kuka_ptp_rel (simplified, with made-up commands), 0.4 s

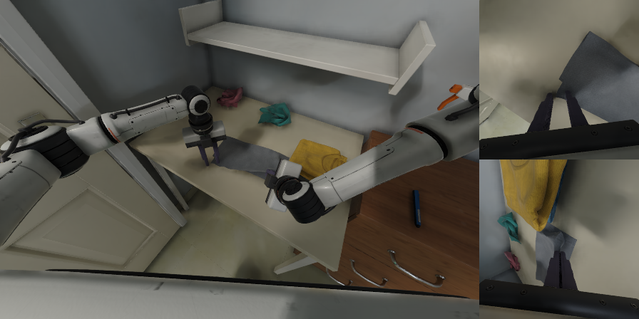R joints 97 23 -131 128 -157 74 53, 462 -86 838, 71 9 -70, -69 27 -67, 2. L joints 72 27 -79 81 74 -88 72, 522 131 819, 1 -3 -100, 33 -94 3, 30. Torso joints 346. Base. Head 3 52. Camera 145 4 1309, 62 3 -78, 5 -100 0

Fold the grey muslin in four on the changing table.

R: GRIP(2.3)
L: PTP_REL {A1 -0.25, A2 -0.06, A3 -0.10, A4 -0.17, A5 -0.19, A6 0.27, A7 -0.07}
